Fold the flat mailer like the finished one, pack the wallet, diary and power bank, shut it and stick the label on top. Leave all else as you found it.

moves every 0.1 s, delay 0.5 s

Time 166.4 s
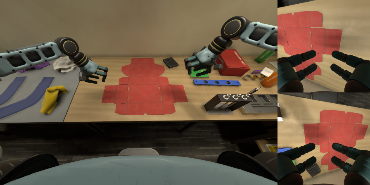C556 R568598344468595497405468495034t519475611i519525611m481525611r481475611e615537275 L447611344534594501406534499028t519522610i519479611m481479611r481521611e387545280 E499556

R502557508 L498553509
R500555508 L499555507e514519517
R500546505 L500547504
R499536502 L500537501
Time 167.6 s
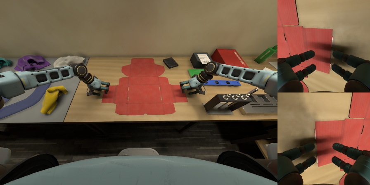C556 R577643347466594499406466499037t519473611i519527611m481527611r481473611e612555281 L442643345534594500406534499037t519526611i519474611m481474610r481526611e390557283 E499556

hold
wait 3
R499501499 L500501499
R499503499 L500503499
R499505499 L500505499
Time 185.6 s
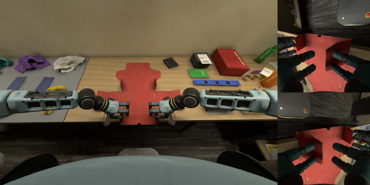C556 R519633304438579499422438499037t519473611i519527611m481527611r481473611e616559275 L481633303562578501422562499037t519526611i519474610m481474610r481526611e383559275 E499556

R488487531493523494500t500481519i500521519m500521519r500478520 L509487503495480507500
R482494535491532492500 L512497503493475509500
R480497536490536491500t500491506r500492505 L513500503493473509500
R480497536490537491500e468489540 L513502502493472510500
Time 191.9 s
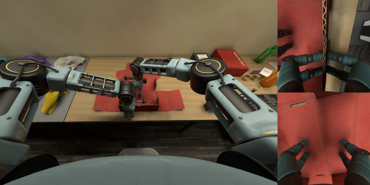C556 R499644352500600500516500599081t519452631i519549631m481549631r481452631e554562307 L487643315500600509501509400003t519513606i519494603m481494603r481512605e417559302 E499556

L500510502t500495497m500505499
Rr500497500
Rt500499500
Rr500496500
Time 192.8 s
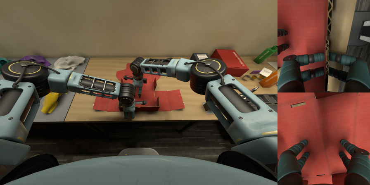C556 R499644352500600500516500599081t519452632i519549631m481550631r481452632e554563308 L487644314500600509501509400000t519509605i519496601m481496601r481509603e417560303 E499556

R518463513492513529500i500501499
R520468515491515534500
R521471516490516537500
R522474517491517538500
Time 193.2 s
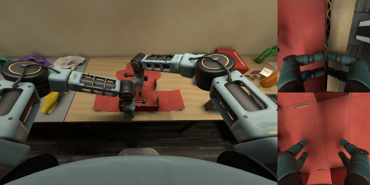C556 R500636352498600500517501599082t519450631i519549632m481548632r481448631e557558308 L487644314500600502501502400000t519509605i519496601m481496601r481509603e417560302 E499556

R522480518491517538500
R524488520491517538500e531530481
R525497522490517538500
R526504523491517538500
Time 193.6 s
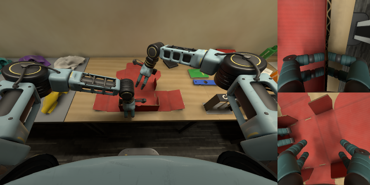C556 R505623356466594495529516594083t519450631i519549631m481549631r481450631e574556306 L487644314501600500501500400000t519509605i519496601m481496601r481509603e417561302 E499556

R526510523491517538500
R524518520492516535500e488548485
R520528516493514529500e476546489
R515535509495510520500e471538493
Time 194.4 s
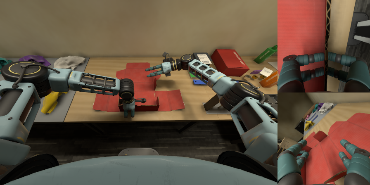C556 R518618369406534506527561574083t519450631i519549631m481549631r481450631e589578295 L487644314501600500501500400000t519509605i519496601m481496601r481509603e417561302 E499556

R502493479508499502500
R502487479511499504500
R502486478513499505500m500496501
R502486477514499505500e519512475
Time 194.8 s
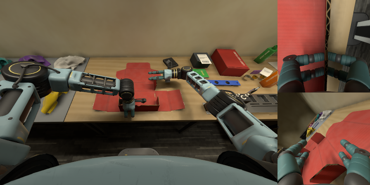C556 R521628370403522511523567570083t519450631i519549631m481549631r481450631e581588293 L487644314501600500501500400000t519509605i519496601m481496601r481509603e417560302 E499556

R502487477514498505500m500492502
R502489476514498506500m500491502
R502491475513497506500m500489502
R503493475513496506500m500488502
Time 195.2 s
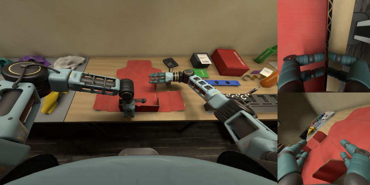C556 R521626363402518513521560577083t519450631i519549631m481554630r481450631e589592286 L487644314501600499501499400000t519510605i519496601m481496601r481509603e417560302 E499556

R503495474512495504500m500487502
R503497474511494504500
R502498473510494503500m500488501
R502500473509494503500
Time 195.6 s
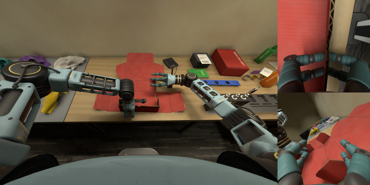C556 R522621356401510513517547587083t519450631i519549631m481555630r481450631e595595278 L487644314501600500501500400000t519510605i519497601m481496601r481509603e417560302 E499556

R502502473508494502500
R502504474508494502500
R502506474508494502500
R502508475509495502500m500496500
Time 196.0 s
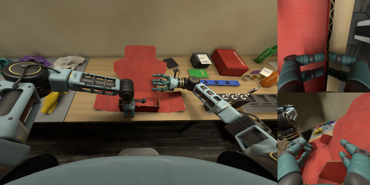C556 R523619348400504509510533594083t519450631i519549631m481550631r481450631e598597273 L487644314501600500501500400000t519510605i519497601m481496601r481509603e417561302 E499556

R501510475509496501500m500498500
R501509480507498501500m500499500e506500488
R500507488m500500501
Rm500501500
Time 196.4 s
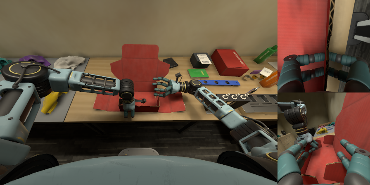C556 R524618339400501503503522598083t519450631i519549631m481545632r481450631e601598268 L487644314501600500501500400000t519510605i519497601m481496601r481509603e417561302 E499556

Rm500501500
Rm500501500
Rm500502500
R500503501500500500500m500502500
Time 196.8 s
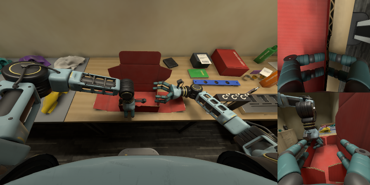C556 R525621331400500499499511599083t519450631i519549631m481544631r481450631e603599263 L487644314501600500501500400000t519510605i519497601m481496601r481509603e417561302 E499556

R500505500m500502500 L499510501501499500500
R500507499501501500500 L500510501502499500500
R499508498503501500500m500502499
R499509499506502500500 L500510501502500501500
R499509500507502500500m500503499
R499509501507502500500m500504499 L500509502t500496498i500503499m500504499r500494498
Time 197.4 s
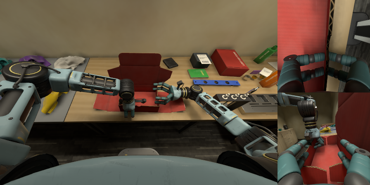C556 R525621330400500499499510599083t519450631i519549631m481547632r481450631e603599263 L487644314501600500501500400000t519510605i519497601m481496601r481509603e417561302 E499556

R499508501504502500500 L500507502t500499499i500501500m500501500r500498499
Rm500503500 L499502502499499500500t500501500i500499500m500499500r500501500
Rm500502500 L499491501t500503500i500497500m500497500r500503500
L500478501t500505500i500495500m500495500r500505500
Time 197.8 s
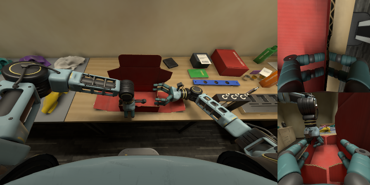C556 R525623330400500500500504600083t519450631i519549631m481547631r481450631e603599262 L487645314501600502501502400000t519510605i519497601m481496601r481509603e417561302 E499556

L500467500t500515505i500480507m500481507r500516507
L500461500t500524512i500473515m500473515r500526516e493479499
L499461499t500518510i500478513m500479513r500520512e494478499
L498463501500502500500t500511507i500483510m500484510r500514509e493480497
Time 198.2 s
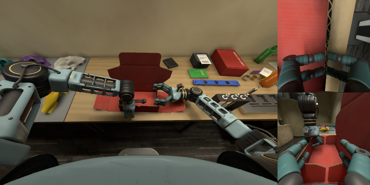C556 R524623330400501502502499600083t519450631i519549631m481550631r481451631e603600260 L487644314500600502501502400000t519511606i519495602m481494602r481510603e417560302 E499556

Rm500501500 L488473506503514497500t500504503i500491505m500491505e480485491
L477483511506527494500i500494503e467489483
L467491514508538492500e455494474
L463495513509542492500
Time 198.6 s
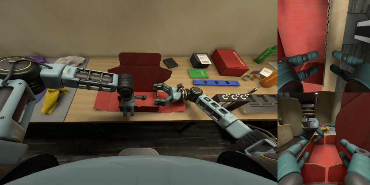C556 R524623329400501502502499600083t519450631i519549631m481550631r481451631e604600260 L487634314501600502501502400037t519530614i519477611m481476611r481527613e415556301 E499556

L462495512509542492500
L462495511509542492500
L460497511509542491500
L459501511509541491500
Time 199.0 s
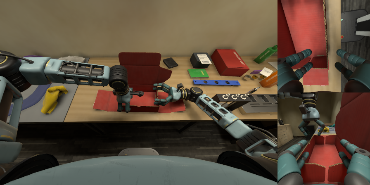C556 R524623329400501502502499600083t519450631i519549631m481549631r481451631e604600260 L482625316506600506483507402056t519537619i519465618m481464618r481536618e409550299 E499556

L455508513508539492500e471506462
Rr500499500 L453514514508536493500e478506467
L450519515508535493500
L449521516508534493500
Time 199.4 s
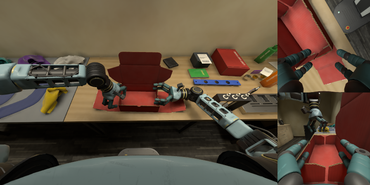C556 R524622329400501502502499600083t519450631i519549631m481549631r481451631e604599259 L470622320520597510440521423057t519537619i519464618m481464618r481536619e393549287 E499556

L448521516508534493500
L450520515507532494500
L465515510505523496500
L482508505
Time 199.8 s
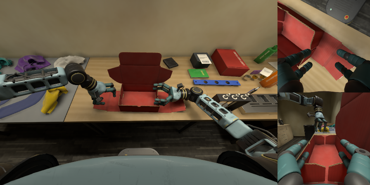C556 R524622330400501502502499600083t519450631i519549631m481549631r481451631e604599260 L455625325534594507416534458057t519537619i519464618m481464618r481536619e382552274 E499556

Rm500501500
hold
hold
hold
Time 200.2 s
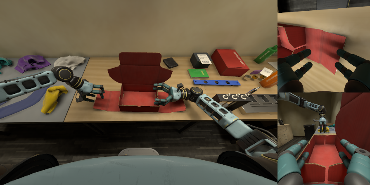C556 R524622330400501502502499600083t519450631i519549631m481549631r481451631e604599260 L438632330544590500410543495057t519537619i519464618m481464618r481536619e379556267 E499556

hold
L501500501
L502500501
hold
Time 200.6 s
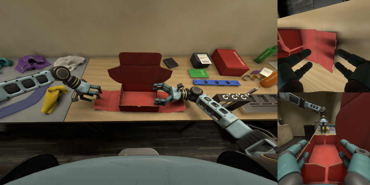C556 R524622330400501502502499600083t519450631i519549631m481549631r481451631e604599260 L435633330544590499410544502057t519537619i519464618m481464618r481536619e379557267 E499556

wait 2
L501509500
L501517501500500499500
L502524501
L504524501500500498500
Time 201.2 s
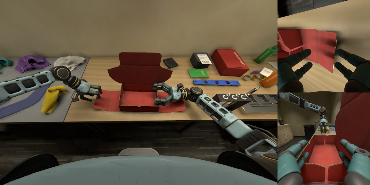C556 R524622330400501502502499600083t519450631i519549631m481549631r481451631e604599260 L435633331544590499410544502057t519537619i519464618m481464618r481536619e379557268 E499556

L509518500500500496500
L516509500500500494500
L520489500500500492500e501499502
L522471500501500491500e498492498
L523459500501500493500
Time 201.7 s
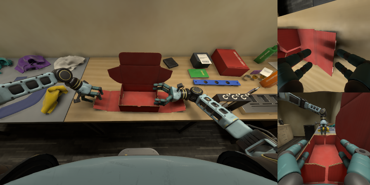C556 R524622330400501502502499600083t519450631i519549631m481549631r481451631e604599260 L436637331545589498411545502057t519537619i519464618m481464618r481536619e380558269 E499556

L526456499
L530458499
L533461499499500501500
L538466499499500502500
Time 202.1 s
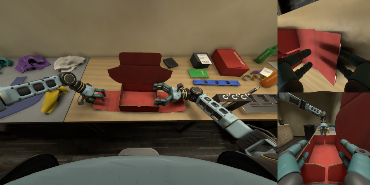C556 R524622329400501502502500600083t519450631i519549631m481549631r481451631e604599260 L441640331551586498414551502057t519537619i519464618m481464618r481536619e381559270 E499556

L542470499500500504500
Rr500501500 L545475499500501505500e515488525
L547480499500501506500e520487529
L549485499500500506500e525487532
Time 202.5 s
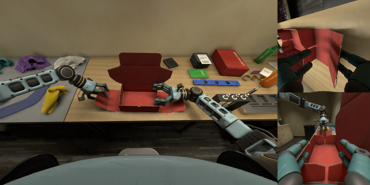C556 R524623330400501502502500600083t519450631i519549631m481549631r481450631e604600260 L448627331555583499417555502057t519537619i519464618m481464618r481537619e380557270 E499556

L551490499500500506500t500499499e527489532
L552497499500500506500t500499500e533491534
L551505499500500506500t500499500e537494534
L548516499e538500531
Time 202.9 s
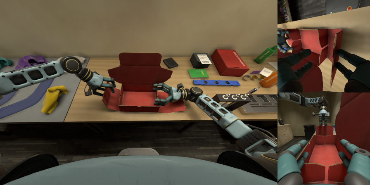C556 R524623330400501502502500600083t519450631i519549631m481549631r481450631e604600260 L462616330551586499414551502058t519537619i519464618m481464618r481537619e383553276 E499556

L541524499501500502500r500500501
L527521499
Rr500500501 L511510499
Rm500502500 L489490500500500498500
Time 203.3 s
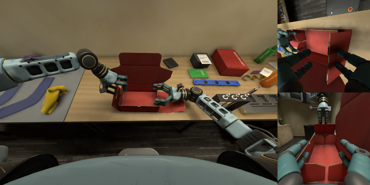C556 R524623330400501502502500600083t519450631i519549631m481549631r481451631e604600260 L478612330545589498411545502057t519537619i519464618m481464618r481537619e393549287 E499556

L470475501500500497500t500501500r500499500
L454471502500500495500
L444477502500500493500
Rr500500499 L438487502499500492500r500501500e458503457
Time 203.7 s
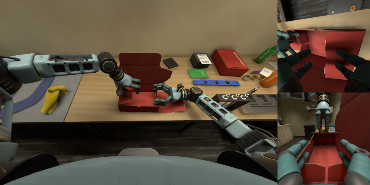C556 R524623329400501502502500600083t519450631i519549631m481549631r481451631e604600260 L492619329541591499409541503056t519536619i519464618m481464618r481537619e404550296 E499556

L436495501499500492500
L436503502
L436508501
Rr500499500 L436512502
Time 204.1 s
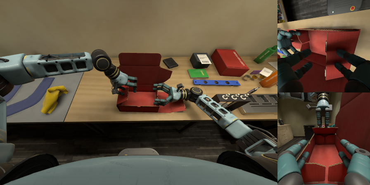C556 R524623329400501502502500600083t519450631i519549631m481549631r481451632e604600260 L485613330543590499410543503057t519536619i519464618m481464618r481536619e397549291 E499556

Rm500501499 L436515501e484504470
L439522501500500499500
Rr500499500 L446531501500500496500
L464542501499500491500
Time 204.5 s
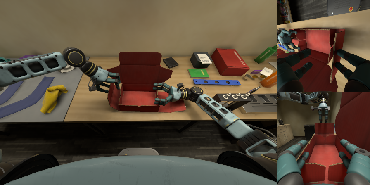C556 R524621329400501502502500600083t519450631i519549631m481549631r481452631e604599260 L465609330551586499414551502057t519537619i519464618m481464618r481537619e384550277 E499556

L485546501499500487500
Rm500502500 L509536500500500484500
Rr500498500 L526520499500500482500
L537507499500500482500
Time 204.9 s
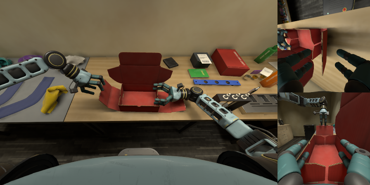C556 R524622329400501502502500600083t519450631i519549631m481549631r481451631e604599260 L443614331552585499415552502057t519537619i519464618m481464618r481537619e378553266 E499556

L541501499500500481500
L542500499500500481500e507512510
Rr500499500 L542500499500499482500e508513511
Rm500502500 L540502499499499486500
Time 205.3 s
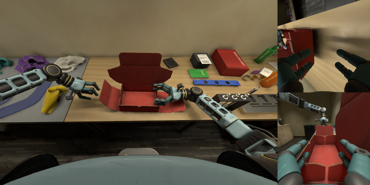C556 R524622329400501502502500600083t519450631i519549631m481549631r481451631e604599260 L436628331563577498423563502057t519537619i519464618m481464618r481537619e378558265 E499556

L540504499499500490500
L539504499
L538502499500500498500
L537499499m500500501
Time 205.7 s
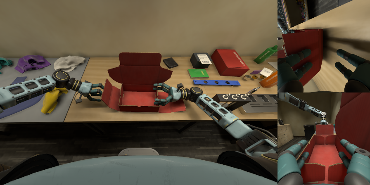C556 R524622330400501502502500600083t519450631i519549631m481549631r481451631e604599260 L449629330579562497438579502057t519537619i519464618m481464618r481537619e380563268 E499556

L536496499501500503500
L529497499501500511500
L522500499501500520500m500499501
L515504500500500526500
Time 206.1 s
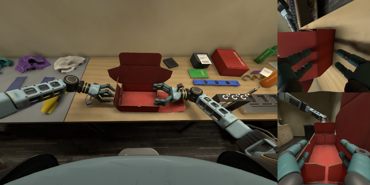C556 R524623330400501502502500600083t519450631i519549631m481549631r481451631e604600260 L462630330586550497450586501057t519537619i519464618m481464618r481537619e383567272 E499556

L511506500500500529500
L508509501501500530500i500500501
L507511501501500530500
L506513501501500528500
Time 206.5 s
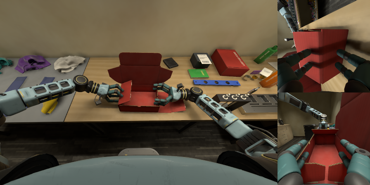C556 R524623330400501502502500600083t519450631i519549631m481549631r481451631e604600260 L474630330585553497447585502057t519537619i519464618m481464619r481537619e386568276 E499556

L505515501501500526500t500499500e533475528
Rm500501500 L504517500501500523500r500499500
L503517501501500521500
L499515501500499518500
